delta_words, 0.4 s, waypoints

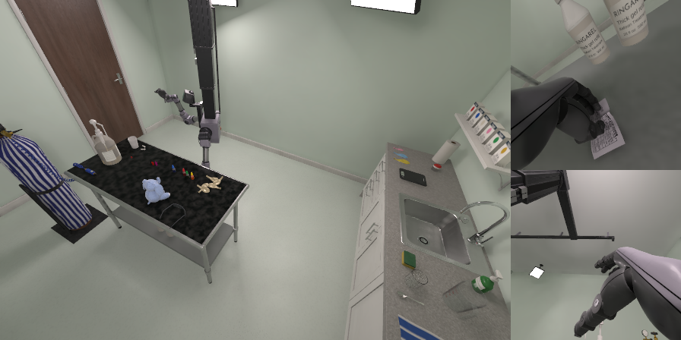R -887 897 2047, 15 -2 -99, -26 -97 -2, 96, tips 15 -12 123, 26 105 124, 5 106 125, -16 106 122, -40 102 103. L -598 1857 1282, 0 100 -1, 11 1 99, 21, tips 16 -35 122, 23 -71 125, 5 -72 124, -13 -70 122, -33 -70 109. Base. Camera 2150, 4 67 74, 100 -6 0

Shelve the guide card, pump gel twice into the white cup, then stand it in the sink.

R away 1t500500500i500500500r500500500 L right 2 down 1 away 5 tipaway 1 open 8t499510503i500498501m500498501r500500500l500500501
